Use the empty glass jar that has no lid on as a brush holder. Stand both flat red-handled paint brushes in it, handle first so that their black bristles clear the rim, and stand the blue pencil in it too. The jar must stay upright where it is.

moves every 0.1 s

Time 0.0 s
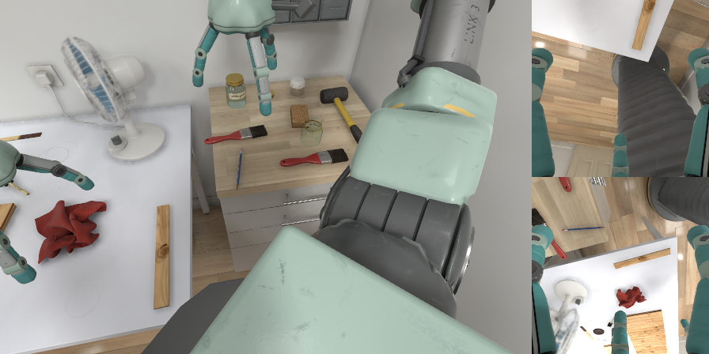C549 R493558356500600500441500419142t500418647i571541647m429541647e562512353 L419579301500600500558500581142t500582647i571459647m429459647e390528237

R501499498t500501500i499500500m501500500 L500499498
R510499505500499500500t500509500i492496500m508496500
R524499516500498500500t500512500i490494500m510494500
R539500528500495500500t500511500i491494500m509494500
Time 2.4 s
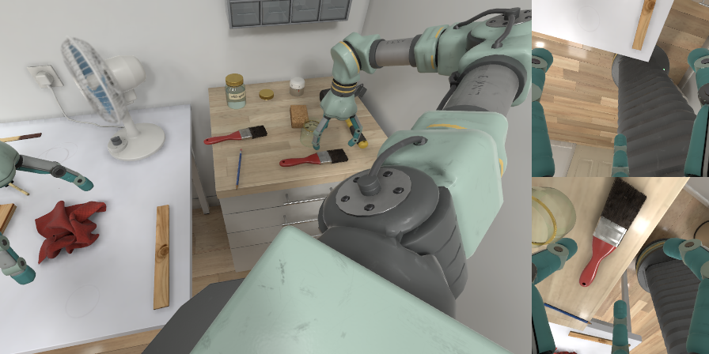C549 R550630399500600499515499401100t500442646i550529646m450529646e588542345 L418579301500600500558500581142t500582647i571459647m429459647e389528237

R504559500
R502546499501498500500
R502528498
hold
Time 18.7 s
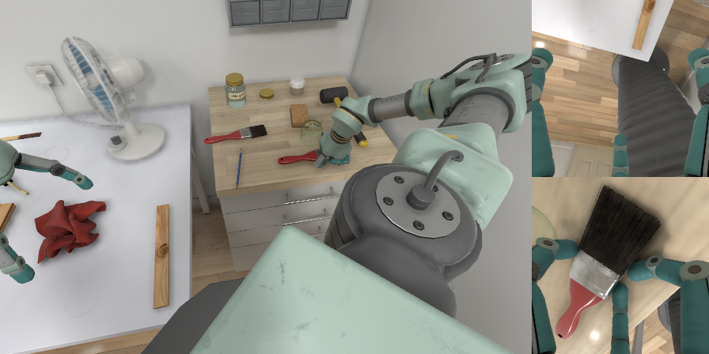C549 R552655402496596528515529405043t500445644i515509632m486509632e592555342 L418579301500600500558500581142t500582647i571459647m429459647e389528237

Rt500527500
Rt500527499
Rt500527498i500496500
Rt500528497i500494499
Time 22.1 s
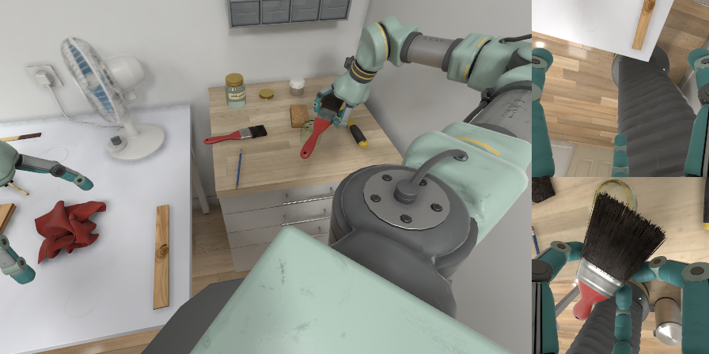C549 R550614407478595520585529456042t500452648i515512633m485513634e599547334 L418579301500600500558500581142t500582647i571459647m429459647e389528237

R495472515516455493500e495498506
R495473516518456495500e498501502
R495475518520456497500
R495476519520456500500
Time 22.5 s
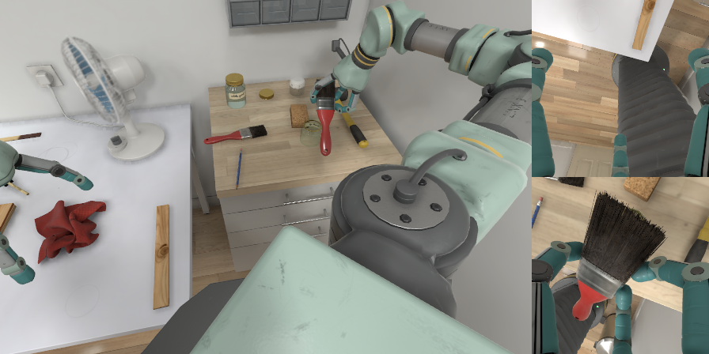C549 R548606413472592527596527506042t500452648i515512633m485513634e598546335 L418579301500600500558500581142t500582647i571459647m429459647e389528237

R495477521521457502500
R493476526523461505500
R491475533527467509500
R487475543532480512500
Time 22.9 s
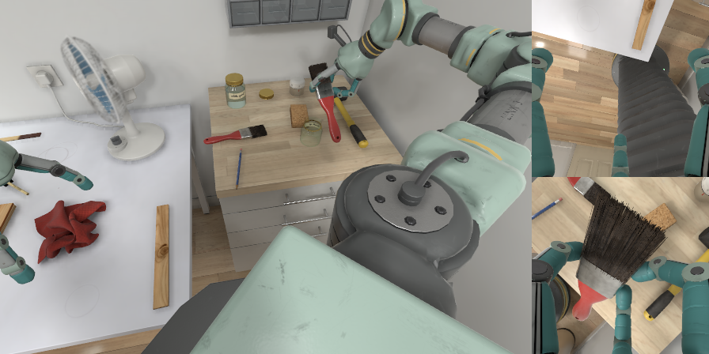C549 R546600421457584532585525546042t500452648i515512633m485513634e597548336 L418579301500600500558500581142t500582647i571459647m429459647e389528237

R484478550535492515500e494525506
R482485552531500515500
R482493548523503513500
R486497534514502508500
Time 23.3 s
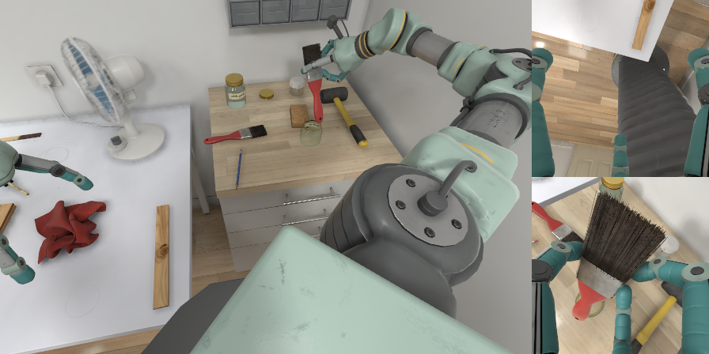C549 R540594439443561555578519560042t500452648i515512633m485513634e595555338 L418579301500600500558500581142t500582647i571459647m429459647e389528237

hold
R497498506
hold
hold
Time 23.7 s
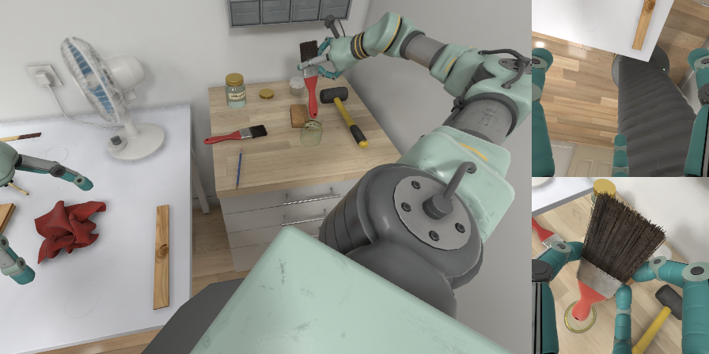C549 R539594443442557558578518560042t500452648i515512633m485513634e593556340 L418579301500600500558500581142t500582647i571459647m429459647e389528237

hold
hold
hold
R501505497502501500500
R502513495504502500500
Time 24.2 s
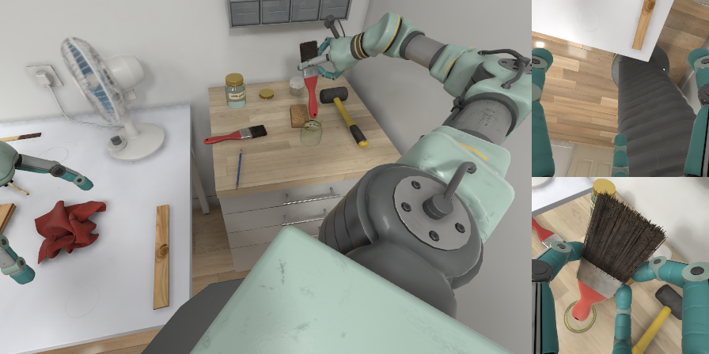C549 R539595443442557558578518560042t500452648i515512633m485513634e593556340 L418579301500600500558500581142t500582647i571459647m429459647e389528237

R503520494
R502523493
R502524494500501500500
R502525494498500499500
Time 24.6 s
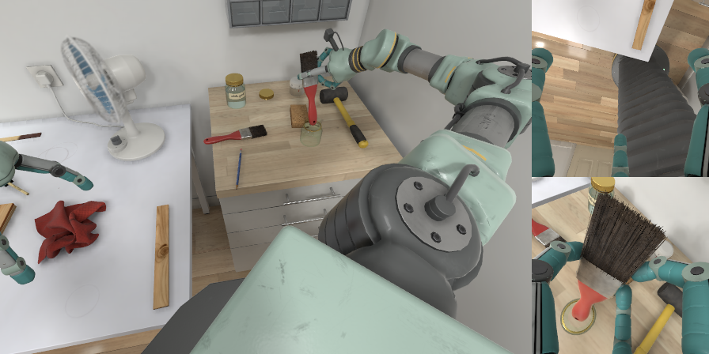C549 R539602442443555561579516559042t500452648i515512633m485513634e594558339 L418579301500600500558500581142t500582647i571459647m429459647e389528237

R502526495496500498500
R501525495496500498500
R501524495495500498500
R501523495495500498500
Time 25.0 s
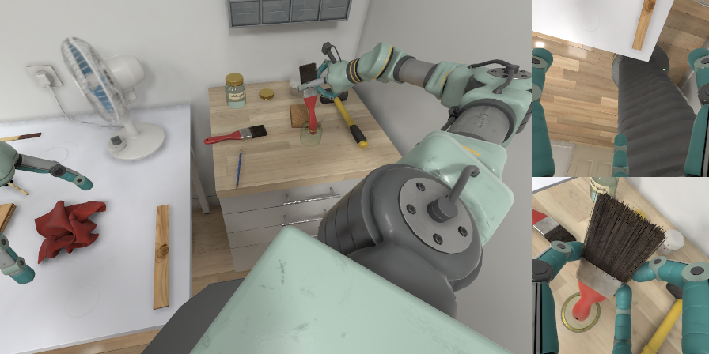C549 R540611441444559559579517558042t500452648i515512633m485513634e593559340 L418579301500600500558500581142t500582647i571459647m429459647e389528237

R501520497495500497500
R501518498495500497500
R500515498496500497500
R500512498496500498500
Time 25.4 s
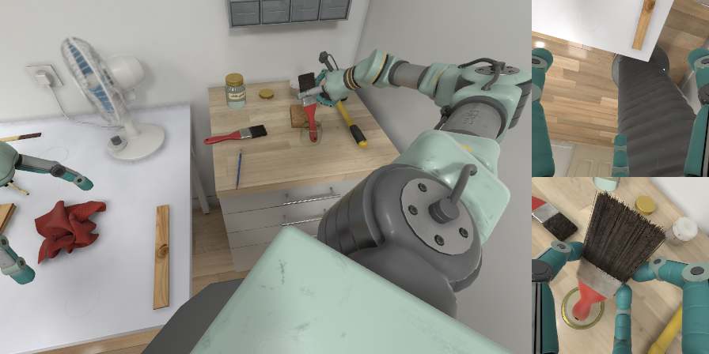C549 R540618440446563555580518557042t500452648i515512633m485513634e591559342 L418579301500600500558500581142t500582647i571459647m429459647e389528237

R500507498
hold
hold
hold
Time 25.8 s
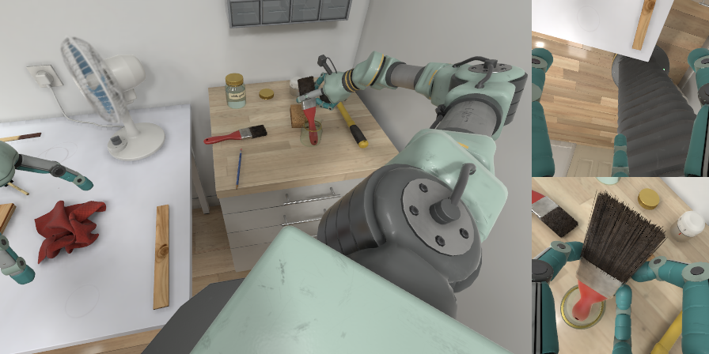C549 R540620440446565554580519557042t500452648i515512633m485513634e590559343 L418579301500600500558500581142t500582647i571459647m429459647e389528237

hold
hold
hold
R499497497
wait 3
Rt500505499i500498500m501497499
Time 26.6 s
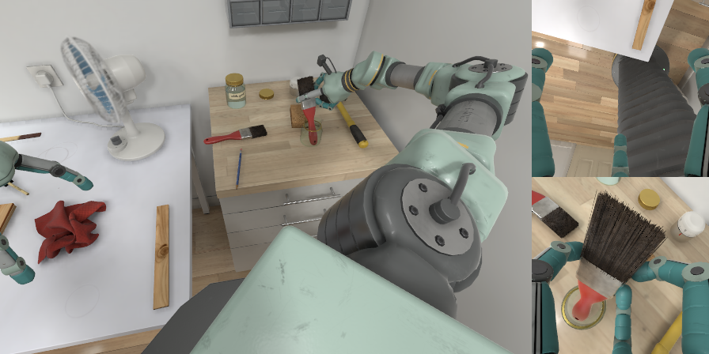C549 R540620440446565554580519557042t500452648i515512633m485513634e590559343 L418579301500600500558500581142t500582647i571459647m429459647e389528237

Rt500502500i500499500m500499500
Rt500499500i501500500m499500500
Rt500498501i502501500m498501500
Rt500499502i504502500m497502500
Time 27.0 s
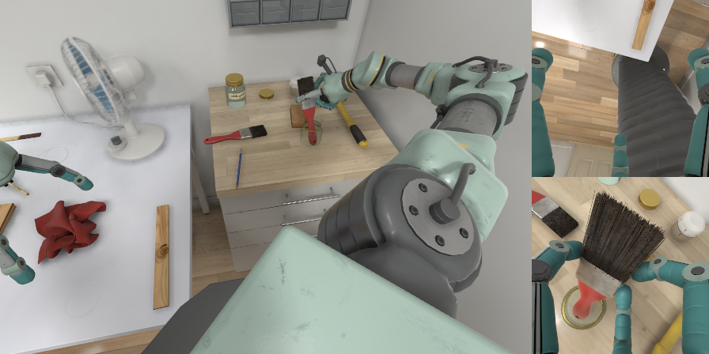C549 R540620440446565554580519557045t500449649i516512633m484514634e590559343 L418579301500600500558500581142t500582647i571459647m429459647e389528237

Rt500499502i505502500m496502500
Rt500485501i518509510m482508508
Rt500478499i529515514m470514513
Rt500479497i541522511m458521510
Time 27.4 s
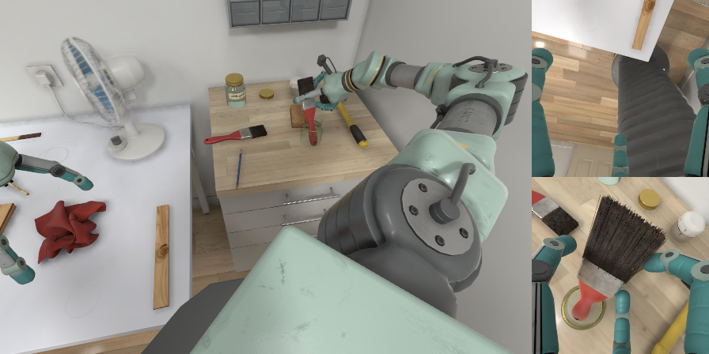C549 R540620440446565554580519557079t500435650i533521643m467522642e590559343 L418579301500600500558500581142t500582647i571459647m429459647e389528237

Rt500485497i535519505m462520504
Rt500491498
Rt500495499i511505499
Rt500496499i505502499m497501500
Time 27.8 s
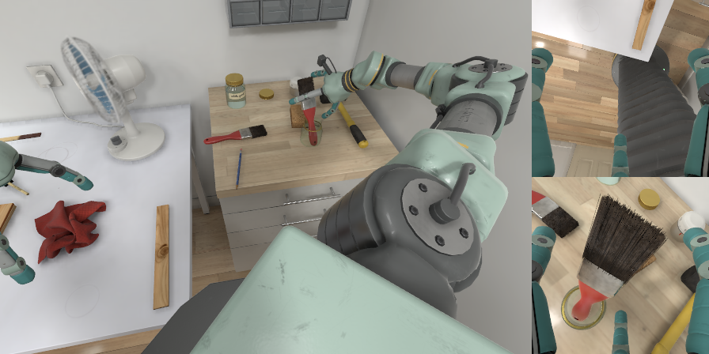C549 R540620440446565554580519557142t500420647i568540647m430541646e590559343 L418579301500600500558500581142t500582647i571459647m429459647e389528237

hold
hold
R508486488t500509500i494496500m507496500
R515473479499500500500t500513500i490494500m510494500e520498481
